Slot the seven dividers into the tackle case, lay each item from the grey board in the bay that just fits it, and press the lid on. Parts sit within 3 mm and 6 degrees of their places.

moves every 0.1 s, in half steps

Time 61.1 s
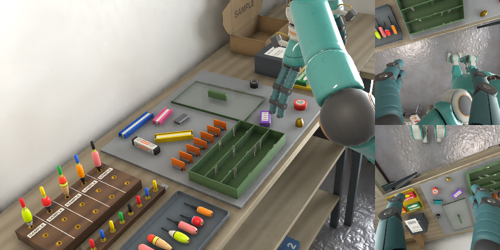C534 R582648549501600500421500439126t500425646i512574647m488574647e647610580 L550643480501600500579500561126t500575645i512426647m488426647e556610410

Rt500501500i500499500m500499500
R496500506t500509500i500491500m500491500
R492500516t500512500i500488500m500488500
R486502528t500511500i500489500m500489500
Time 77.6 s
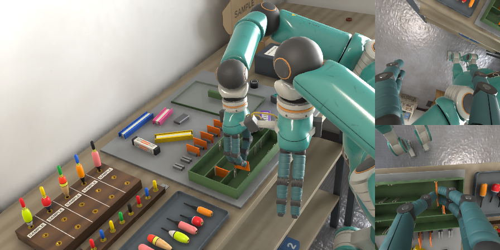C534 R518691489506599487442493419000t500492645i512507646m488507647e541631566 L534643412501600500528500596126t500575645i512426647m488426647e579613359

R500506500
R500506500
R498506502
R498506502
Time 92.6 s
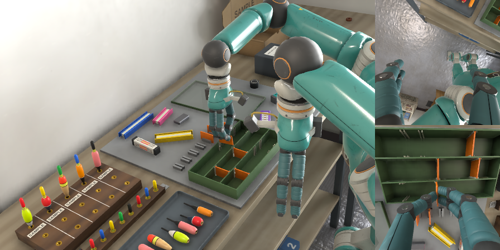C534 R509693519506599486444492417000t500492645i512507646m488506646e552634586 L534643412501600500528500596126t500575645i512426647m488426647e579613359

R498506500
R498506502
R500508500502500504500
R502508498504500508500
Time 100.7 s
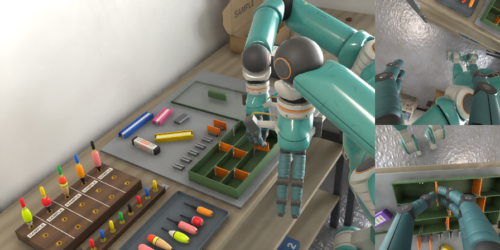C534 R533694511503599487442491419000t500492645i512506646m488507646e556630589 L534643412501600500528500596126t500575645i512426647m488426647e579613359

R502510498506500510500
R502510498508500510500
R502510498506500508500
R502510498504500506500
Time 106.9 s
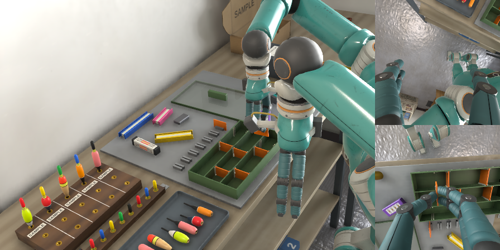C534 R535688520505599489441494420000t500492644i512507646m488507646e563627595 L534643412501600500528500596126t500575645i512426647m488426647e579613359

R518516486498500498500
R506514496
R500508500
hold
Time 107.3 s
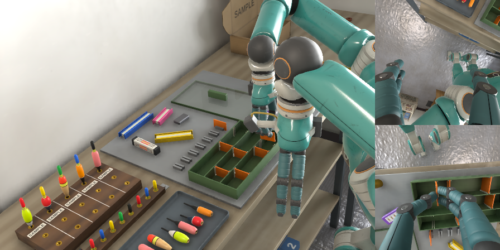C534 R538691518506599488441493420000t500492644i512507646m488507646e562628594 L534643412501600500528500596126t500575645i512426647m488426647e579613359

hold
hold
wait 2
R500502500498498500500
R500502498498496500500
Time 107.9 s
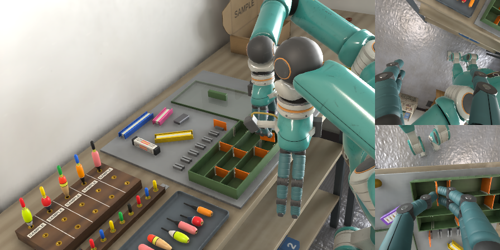C534 R538691518506599487442493419000t500492644i512507646m488507646e562628595 L534643412501600500528500596126t500575645i512426647m488426647e579613359

R500504498
R500506500
R500506502
R498506502
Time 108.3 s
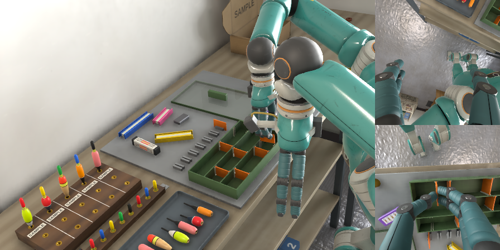C534 R538692518506599487442493419000t500492644i512507646m488507646e562629595 L534643412501600500528500596126t500575645i512426647m488426647e579613359

R498506502
R498506500
R500508500500500504500
R502510498504500508500
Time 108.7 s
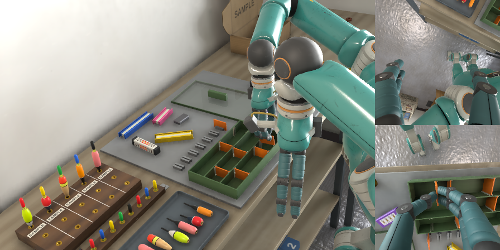C534 R537694518504599487442492419000t500492644i512507646m488507646e562630595 L534643412501600500528500596126t500575645i512426647m488426647e579613359

R504510498506500510500
R502510496506500510500
R504510496506500510500
R502510498506500506500
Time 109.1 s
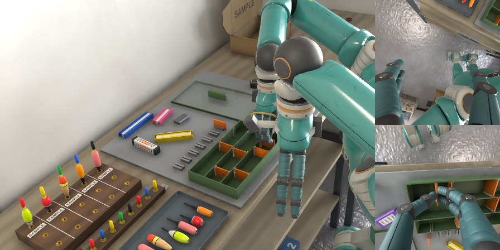C534 R538696518497600492443492418000t500492644i512507646m488507646e561629594 L534643412501600500528500596126t500575645i512426647m488426647e579613359

R502510498504500504500
R500512500
R502512500
R500512500e498498496
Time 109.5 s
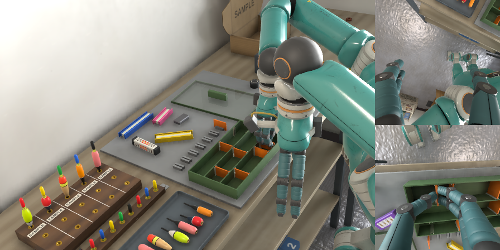C534 R538699518495600493443492418000t500492644i512507646m488507646e560629593 L534643412501600500528500596126t500575645i512426647m488426647e579613359

R500510500
R500508500
R500506500
hold
R500502500
hold
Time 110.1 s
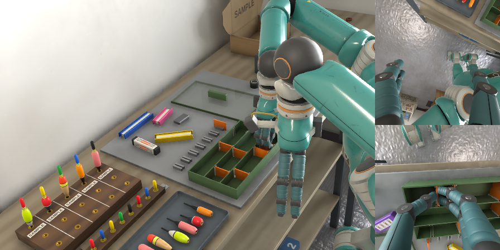C534 R538700518495600493443492418000t500492644i512507646m488507646e560629593 L534643412501600500528500596126t500575645i512426647m488426647e579613359

hold
R500500500t500508496i500493497m500493497
Rt500501500i500499500m500499500
R500498500t500499500i500501500m500501500
Rt500498500i500503500m500503500
R500494500t500497500i500504500m500504500
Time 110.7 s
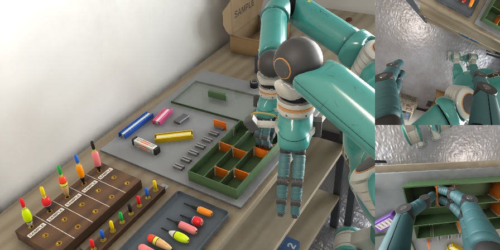C534 R538700518495600494443492418002t500490645i512509646m488509646e560629593 L534643412501600500528500596126t500575645i512426647m488426647e579613359

R500488500t500496500i500504500m500504500
R500476500i500504500m500504500
R496466504i500503500m500503500
R470466530t500498500
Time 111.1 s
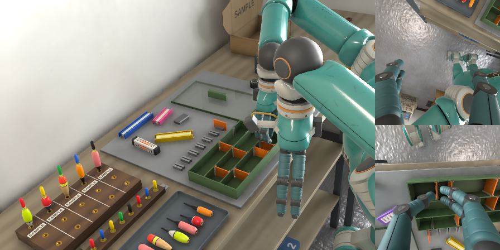C534 R537694519495600493443492418010t500486645i512513646m488513646e561627593 L534643411501600500528500596126t500575645i512426647m488426647e579613359

R442474558m500502500
R428488578502500498500i500501500
R420496586e522512522
R420500584502502500500
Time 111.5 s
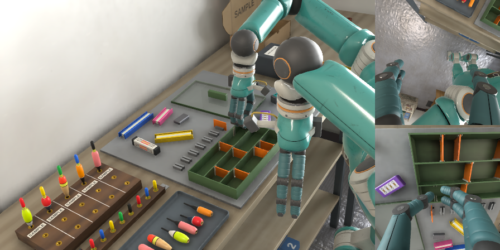C534 R521691535496600493443493418012t500485645i512514647m488514646e567630599 L534643412501600500528500596126t500575645i512426647m488426647e579613359

R424500580
R434504568
R448506554
R470512532
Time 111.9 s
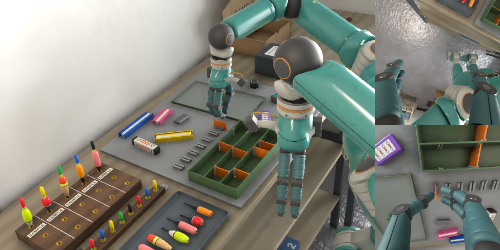C534 R507692549496600493442492419012t500485645i512514647m488515646e567633601 L534643412501600500528500596126t500575645i512426647m488426647e579613359

R488518514502500500500
R496514504
R498508500
hold
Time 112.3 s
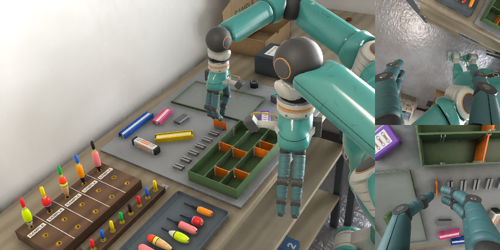C534 R506695550497600494442493419012t500485645i512514647m488515646e566635601 L534643412501600500528500596126t500575645i512426647m488426647e579613359

hold
hold
R500510498
R500520496t500502500i500498500m500497500
R500524498500502500500t500503499i500497499m500497499
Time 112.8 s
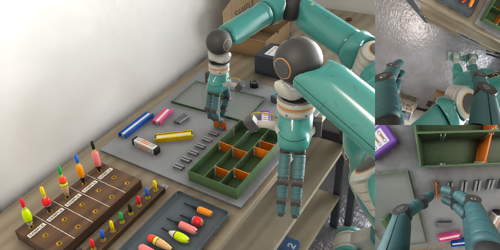C534 R506697549496600494442493419012t500485645i512514647m488514646e566636601 L534643412501600500528500596126t500575645i512426647m488426647e579613359

R500524500t500502500i500497500m500497500e500500500
R500516500t500503500i500495500m500496500e500500500
R500506500t500503501
Rt500503501i500495500m500496500
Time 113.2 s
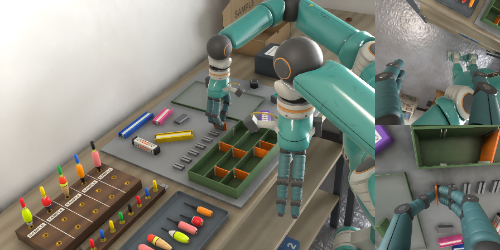C534 R506700549496600494442493419004t500489645i512510647m488510646e566636601 L534643412501600500528500596126t500575645i512426647m488426647e579613359

R500502500t500504500i500495500m500496500
Rt500505500i500495500m500496500
Rt500501500i500499500m500498500
Rt500506497i500495497m500496498
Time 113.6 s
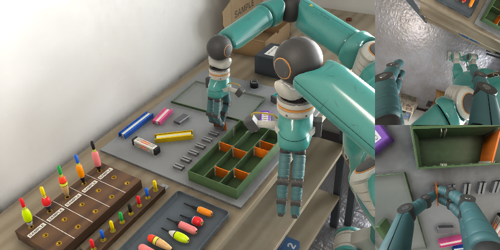C534 R506700549496600494442493419000t500490646i512507647m488508647e566636601 L534643412501600500528500596126t500575645i512426647m488426647e579613359

Rt500512494i500491495m500492496
Rt500516491i500487493m500489494
Rt500515492i500488494
R500488500m500489495
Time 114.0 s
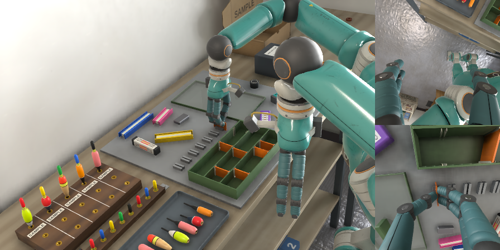C534 R506701549496600494442493419000t500492645i512506646m488507646e566636601 L534643412501600500528500596126t500575645i512426647m488426647e579613359

R500468500i500488495
R512450488498500498500
R534440466494500492500
R552450450492500488500
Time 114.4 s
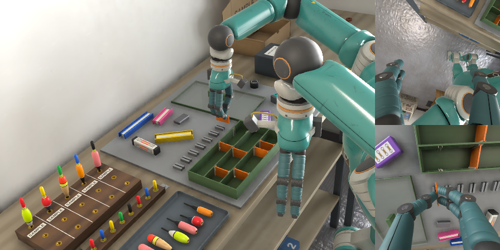C534 R510691546499600492441493419000t500492645i512506646m488507646e567633600 L534643412501600500528500596126t500575645i512426647m488426647e579613359

R558476444492498488500e502482494
R546502452494498490500
R526516472496500494500
R512518488
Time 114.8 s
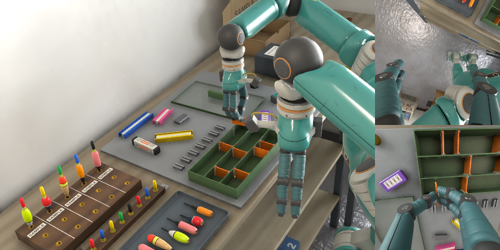C534 R520690536506599488442494419000t500492645i512506646m488507646e566631599 L534643411501600500528500596126t500575645i512426647m488426647e579613359

hold
R500504500
hold
hold
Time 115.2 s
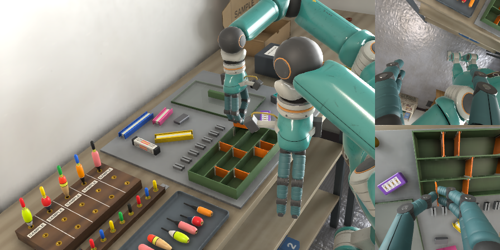C534 R520691536506599488441493419000t500492645i512506646m488507646e566632599 L534643412501600500528500596126t500575645i512426647m488426647e579613359

hold
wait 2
R500500500498502500500
R500500498496504502500
R500502498
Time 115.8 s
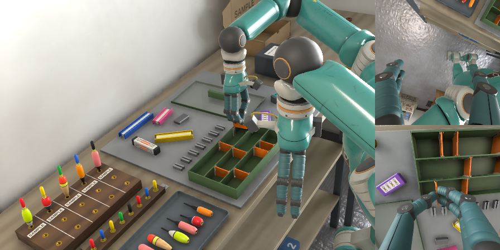C534 R520691536505599486440491420000t500492645i512506646m488507646e567632600 L534643412501600500528500596126t500575645i512426647m488426647e579613359

R500506498498502502500
R500506500
R498506502500500500500
R498506502
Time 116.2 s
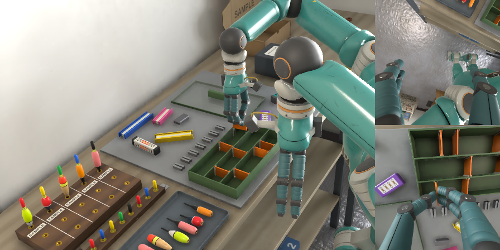C534 R520692536504599485440491421000t500492645i512506646m488507646e567633600 L534643412501600500528500596126t500575645i512426647m488426647e579613359

R498506500
R500508500502500502500
R502510498504500506500
R504510498506500510500
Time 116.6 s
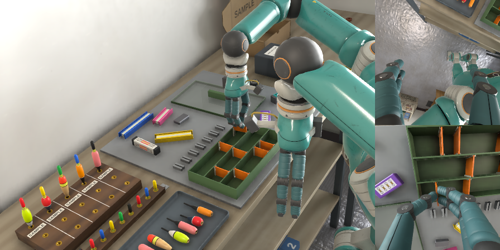C534 R520694535501599487440491420000t500492645i512506646m488507646e567633600 L534643412501600500528500596126t500575645i512426647m488426647e579613359

R504510498508500510500
R502510498508500510500
R502510498
R502510498502500504500
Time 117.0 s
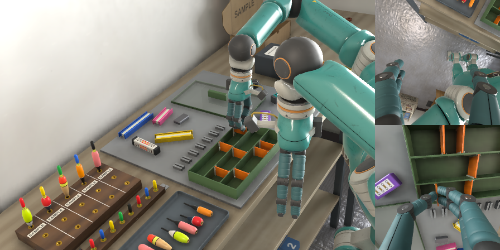C534 R521696535496600492441491420000t500492645i512506646m488507646e567633600 L534643412501600500528500596126t500575645i512426647m488426647e579613359

R502512500
R500512500
R500512500
R500510500
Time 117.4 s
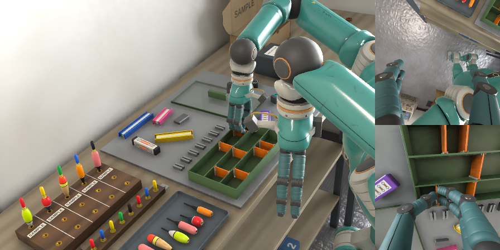C534 R521699535495600492441491420000t500492645i512506646m488507646e567634601 L534643412501600500528500596126t500575645i512426647m488426647e579613359

R500508500
R500506500
hold
hold
Rt500513494
